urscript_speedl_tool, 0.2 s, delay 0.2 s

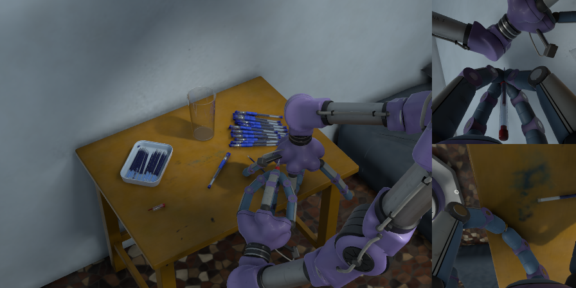R 178 1420 1357, 0 100 0, 33 0 94, 2, tips 0 -11 162, 142 0 161, 0 10 162, -141 0 161. L 106 1222 1198, 26 -30 92, 5 95 29, 4, tips 0 11 178, 11 0 179, 0 -12 178, -13 0 178. Camera 1420, -2 68 73, 100 3 0

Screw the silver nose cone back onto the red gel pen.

speedl(in_tool([0.000, 0.000, 0.000, 0.00, 0.00, 0.00]), a=5) # right
rq_move(255) # right
set_thumb([0.000, 0.005, -0.001]) # right
set_index([-0.022, 0.000, 0.014]) # right
set_middle([0.000, 0.000, 0.000]) # right
set_ring([0.018, 0.000, 0.012]) # right
speedl(in_tool([0.000, 0.000, 0.000, 0.00, 0.00, 0.00]), a=5) # left
rq_move(255) # left
set_thumb([0.000, 0.000, 0.000]) # left
set_index([0.000, 0.000, 0.000]) # left
set_middle([0.000, 0.000, 0.000]) # left
set_ring([0.000, 0.000, 0.000]) # left
